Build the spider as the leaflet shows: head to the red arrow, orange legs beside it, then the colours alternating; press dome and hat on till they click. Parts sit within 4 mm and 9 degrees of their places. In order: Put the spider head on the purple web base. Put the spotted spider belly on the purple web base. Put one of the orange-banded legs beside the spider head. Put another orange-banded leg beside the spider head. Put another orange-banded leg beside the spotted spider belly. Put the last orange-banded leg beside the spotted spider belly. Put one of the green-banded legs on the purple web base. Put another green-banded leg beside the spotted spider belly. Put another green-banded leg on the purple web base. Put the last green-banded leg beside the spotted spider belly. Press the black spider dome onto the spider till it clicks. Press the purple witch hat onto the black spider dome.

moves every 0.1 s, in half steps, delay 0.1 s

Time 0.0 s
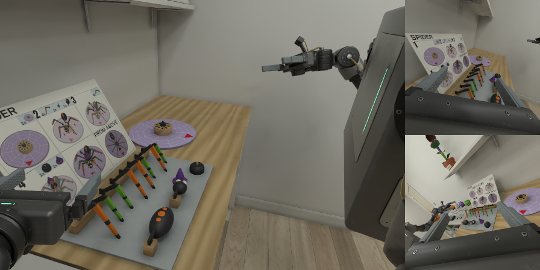C526 R567533466406507466471540587110e671565455 L449561331493515599600504506110e503569229

hold
R500494500 L500494500
R500482500e500482500 L500482500e500482500
R500462500e500464500 L500462500e500464500
R500446500e500448500 L500446500e500448500
R502440499e499444503 L502440499e497446499
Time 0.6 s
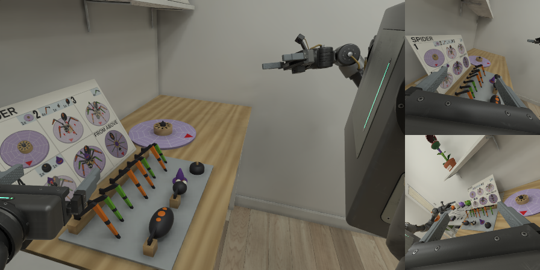C526 R567528466406507466471540587110e670560456 L449556331493515599600504506110e503563229

R500442500e499446503 L502442499e497446499
R500448500e500450500 L500448500e499450498
R500460500e500456496 L498460501e503454501
R500478500e501470493 L500478500e503468501
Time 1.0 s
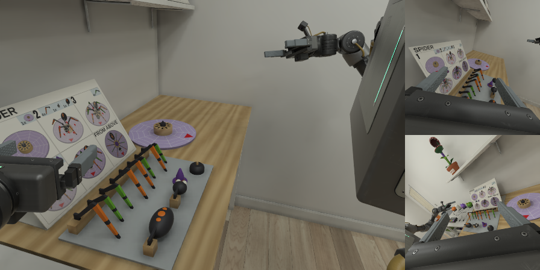C526 R567518466406507466471540587110e670550456 L449546331494515599600504506110e503554228

hold
R500500500
hold
hold
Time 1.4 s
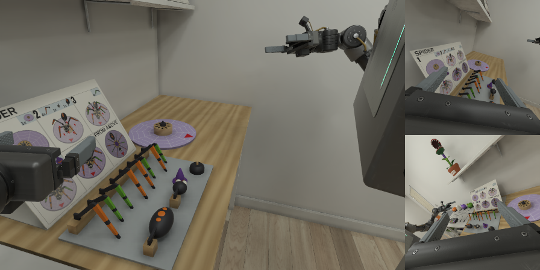C526 R567516466406507466471540587110e670549455 L450544331494515599600504506110e503552229

L500498500
B501500502
B503500512
B506500529
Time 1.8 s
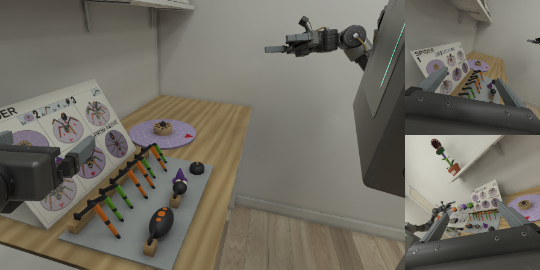C526 R565516466407507465470540587110e669548456 L449544330493515599600504507110e504552228

R495500499 L496502498 B510500546
L495502496 B514501559
B516501568
L498500497 B517501572
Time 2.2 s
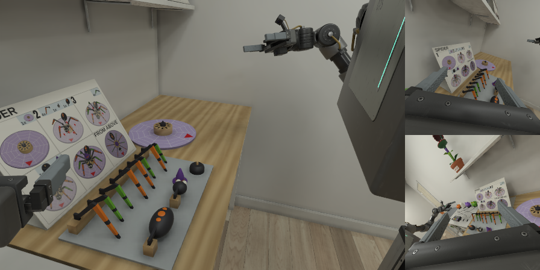C526 R539516460413507450457540581110e643549467 L446544307477515596597504523110e517552215

R499498498 B517501571
B516501567
B513501559
B510501545
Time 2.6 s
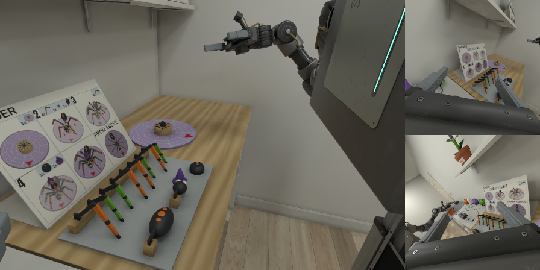C526 R509516447424507435442540571110e610548474 L447544280459515590591504541110e534552203

R504500502 L501500502 B507500529
L502498503
R506500506 L501498506
hold
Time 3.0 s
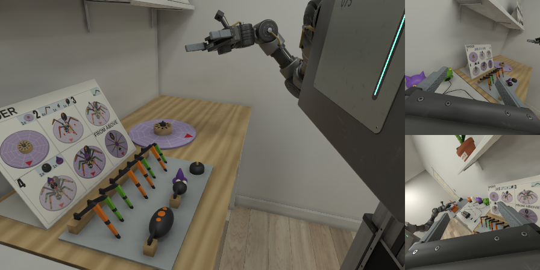C526 R502516443428507431438540568110e602548475 L449544273455515588589504545110e539552200

hold
hold
hold
hold
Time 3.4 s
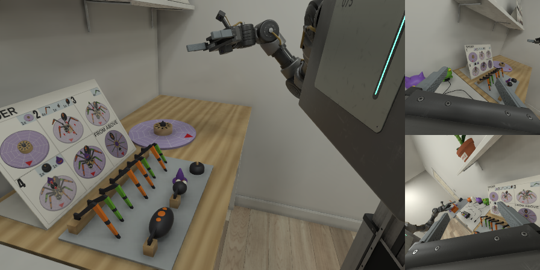C526 R502516444428507431439540568110e602548475 L449544273455515588589504545110e539552200

hold
hold
R498500497502498499500
R493500488504496500500
